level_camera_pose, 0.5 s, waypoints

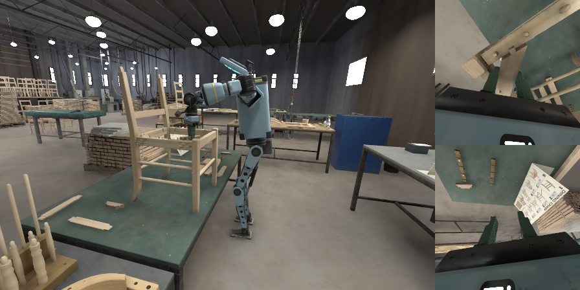R -181 175 2001, -8 86 50, -99 1 -17, 43. L -142 230 1086, 0 100 0, -49 0 87, 34. Base. Camera 1253, 1 24 97, 100 -2 0
R455544750492586550401501483043 L464557522500600500451500587034 B500500500

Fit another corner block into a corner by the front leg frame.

L464560522501600500451500587024
